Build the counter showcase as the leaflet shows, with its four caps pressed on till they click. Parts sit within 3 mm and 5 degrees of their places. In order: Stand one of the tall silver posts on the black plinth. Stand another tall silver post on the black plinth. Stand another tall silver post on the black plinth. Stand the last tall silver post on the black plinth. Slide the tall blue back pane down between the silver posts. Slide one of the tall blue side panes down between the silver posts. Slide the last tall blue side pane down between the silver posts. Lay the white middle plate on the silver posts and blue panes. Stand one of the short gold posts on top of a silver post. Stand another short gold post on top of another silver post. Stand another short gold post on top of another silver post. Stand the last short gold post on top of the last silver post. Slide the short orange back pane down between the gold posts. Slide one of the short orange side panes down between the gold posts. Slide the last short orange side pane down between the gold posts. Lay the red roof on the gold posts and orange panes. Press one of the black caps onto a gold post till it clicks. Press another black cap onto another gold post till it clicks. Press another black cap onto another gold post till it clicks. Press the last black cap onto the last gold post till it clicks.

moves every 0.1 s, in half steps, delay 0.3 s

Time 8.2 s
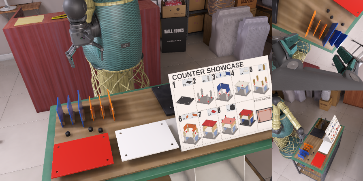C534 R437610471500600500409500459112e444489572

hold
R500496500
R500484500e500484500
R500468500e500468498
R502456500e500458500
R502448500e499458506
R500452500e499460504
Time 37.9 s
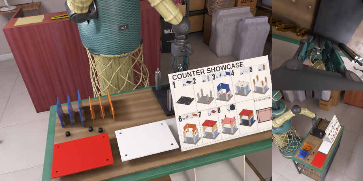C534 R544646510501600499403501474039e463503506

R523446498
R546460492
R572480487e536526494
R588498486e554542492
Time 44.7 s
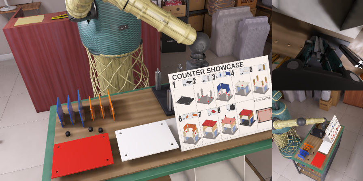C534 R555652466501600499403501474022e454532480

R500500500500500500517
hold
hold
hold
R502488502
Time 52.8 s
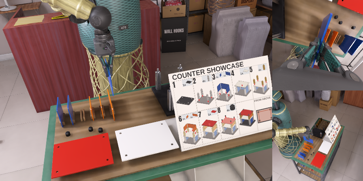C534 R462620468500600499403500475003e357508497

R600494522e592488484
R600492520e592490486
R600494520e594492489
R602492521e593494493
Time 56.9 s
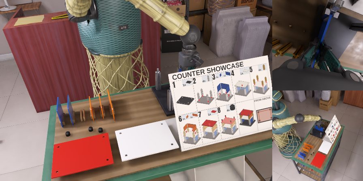C534 R550650487501600500403501474004e455521487

R500478502
R500456500e483480505
R500440500e479474506
R496440501e476472508
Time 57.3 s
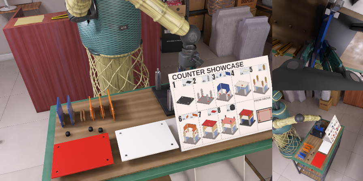C534 R550650488501600500403501474024e455521487

R476454496e465474504
R453474489e452478497
R426488482e434480492
R406496481e419482487
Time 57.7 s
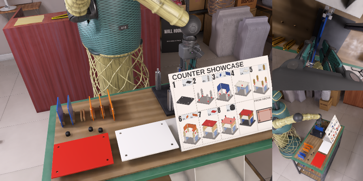C534 R550640488501600500403501474024e450515489

R396500479e411484488
R396502479e412484492
R396504479e412488494
R396500477e409490496
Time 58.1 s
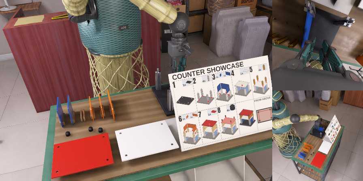C534 R535635484501600499403501474024e436510487

R396502477e409492499
R396502479e408494503
R396502479e408498505
R396500479e407500509
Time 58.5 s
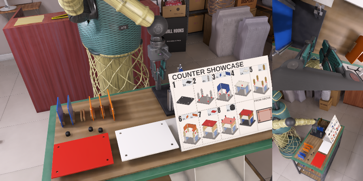C534 R512636479501600500403501474024e416507485

R396500479e406502513
R396500479e404504515
R398500479e405508517
R396502479e404510523
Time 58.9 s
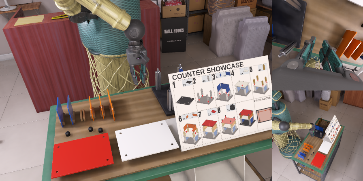C534 R489637474502600500403501474024e394507486

R396502479500502502500e404514527
R396500479e403516531
R396498479e402520535
R398498479e404522537
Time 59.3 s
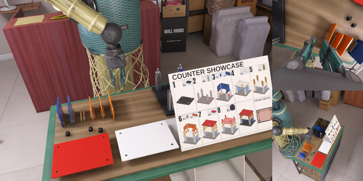C534 R466637469502600500403501474024e371509490

R396498477e405526541
R396500477e406530546
R396500477e410534548
R398500477e416534550
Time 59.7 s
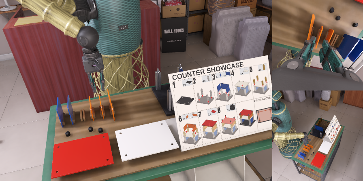C534 R443637464502600499403501475024e348513498

R410502479e429534544
R430508485498502502500e447530535
R459518490e475520514
R485524495e499510496
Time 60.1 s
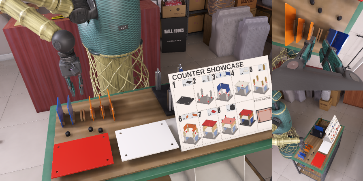C534 R420638459502600499403501475024e327522508

R499516496e508500491
R502506498e505498495
hold
hold
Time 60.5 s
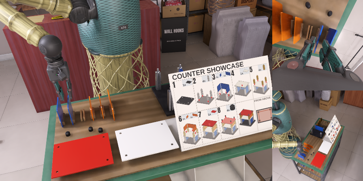C534 R410642457502600499403501476024e319527512

R503512496
R505526493
R503540494e514510478
R502544498e510516477
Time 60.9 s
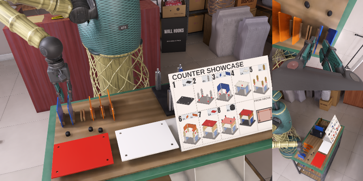C534 R410643457501600498403501476024e320527512

R500540500e510514481
R500530500e506510487
R500516500e503508492
Re500502498
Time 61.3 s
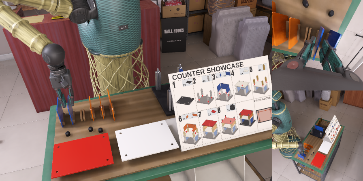C534 R411651456501600499403500476024e323529507

R502500502
R502500502500500500476
hold
hold
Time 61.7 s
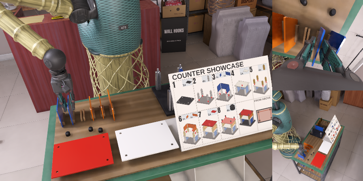C534 R411655455501600498403501476024e324530505

hold
hold
hold
R502494500
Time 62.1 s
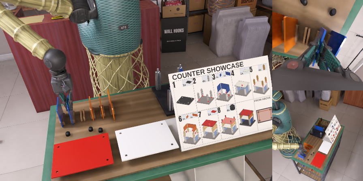C534 R411655456501600498403501476003e324530505

R502476500
R502456500e488488520
R504440501500498500500e487486524
R508432501e491480525
R516428501500494502500e501474518
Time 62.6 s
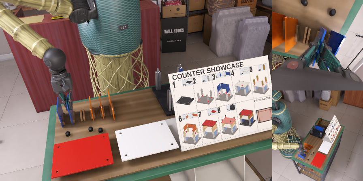C534 R411653455501600498403501476003e324529506

R526430503502492502500e508472512
R540434503502488500500e520470502
R552440504502482500500e532468492
R564448504502478500500e544466482
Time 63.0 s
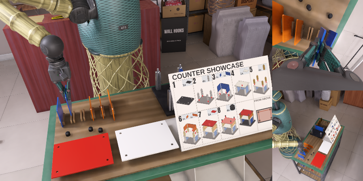C534 R412641456501600498403501474003e321525511

R577458504502474500500e554468473
R586470506500470498500e563472467
R594482507500468498500e572474460
R599488506500466498500e577480457
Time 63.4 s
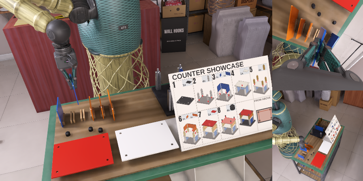C534 R423626457500600499408500461003e328518510

R601492504500466498500e579486456
R603494505500464498500e583490456
R603496505500464498500e583492458
R603496505500464498500e585496461
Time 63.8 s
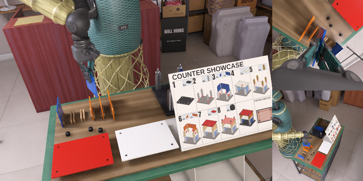C534 R440621458500600500418499443003e345511502

R603494505500466498500e582498464
R603494505500466498500e581502466
R603494505500464498500
R603494505500464498500
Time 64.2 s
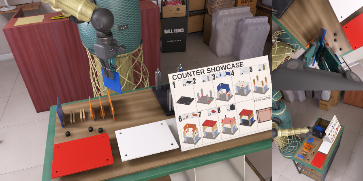C534 R465619459499600500439500421003e364509493

R603494503501464496500e580512474
R603494503501464496500e580516474
R601494502500466498500e581516478
R603492505498464498500e585516481
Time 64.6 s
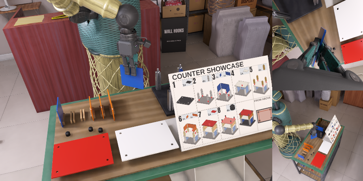C534 R488618461499600500462500408003e384509486

R603494505498464498500e584520483
R603494505498464498500e586522485
R601498504500466498500e585524489
R595502505500468498500e581526491
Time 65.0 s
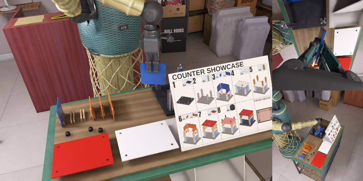C534 R510616462500600501488501401003e402513482

R582508505498470498500e570526493
R557514502498480498500e550522495
R530520501498490498500e529518495
R510514500
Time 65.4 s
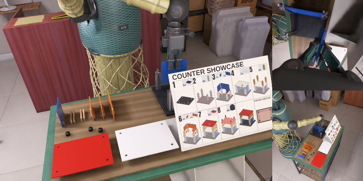C534 R532616463500600501515501401003e422518479

R502504500500498500500
R500498500
hold
hold
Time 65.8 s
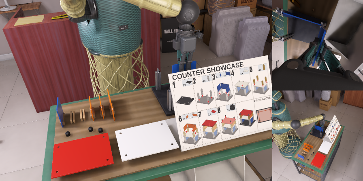C534 R541619463500600500524500403003e429522478

hold
hold
R498500502
hold
hold
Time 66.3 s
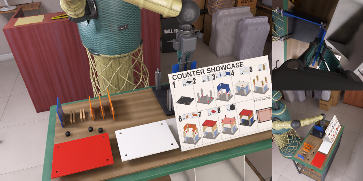C534 R541619463500600500525500403003e429522478

R500498500
hold
R500504498498500500500
R501512492494500497500
R501518492
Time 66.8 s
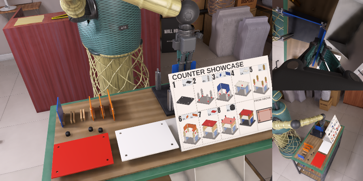C534 R540619463500600500525500403003e429522478

R501520496
R500524500
R500526500
R500536500e506518491
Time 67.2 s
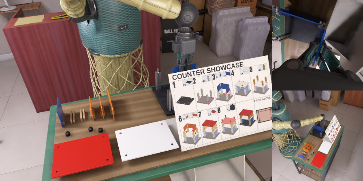C534 R540622462501600498525498403003e429522478

R500550500e508526487
R500562500e512528488
R500564502498500500500e514530488
R500564502
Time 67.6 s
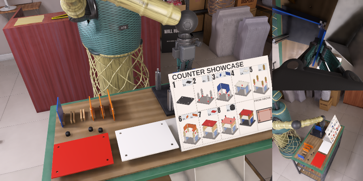C534 R541628462501600498525498403003e431525477

R500562502
R500550502
R500532500
R500518500
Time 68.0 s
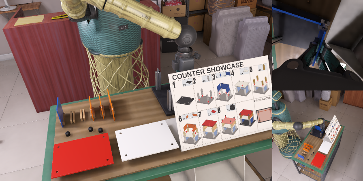C534 R541644462501600497525497403003e434531474

hold
hold
R500500500500500500518
hold
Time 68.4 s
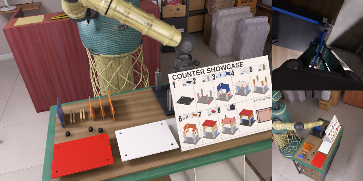C534 R541650462501600497525497403003e436535473

hold
hold
R500496502
R500476502e492494501
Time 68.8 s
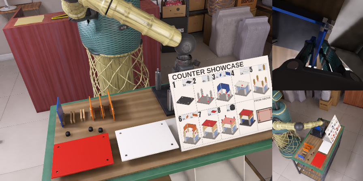C534 R541650462501600497525497403024e436535473

R500454500
R498440500
R496432501500502500500
R482432501502508500500e466466510
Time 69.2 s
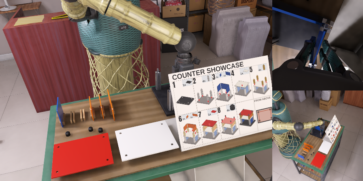C534 R541647462502600497525497403024e436534474

R462438497502512500500e452466507
R438452495500520500500e437464509
R421466496500524500500e427466509
R411482498502528500500e421472510
